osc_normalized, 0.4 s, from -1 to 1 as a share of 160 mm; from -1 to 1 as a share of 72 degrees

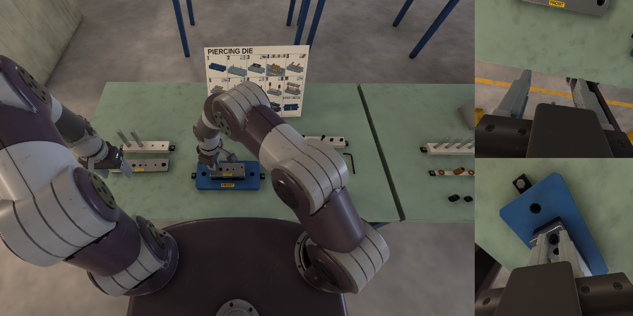R 411 86 945, 0 0 -100, 93 -37 0, 18. L 328 377 1054, -1 0 -100, 0 -100 0, 63. Base. Head -1 61. Camera 8 2 1726, 48 -1 -88, -1 -100 0

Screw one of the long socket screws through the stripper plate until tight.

[0.000, 0.001, -0.004, 0.000, 0.003, 0.717, 0.63, 0.000, 0.000, 0.000, 0.000, 0.000, 0.000, -0.34, 0.000, 0.000, 0.000, 0.000, 0.000]
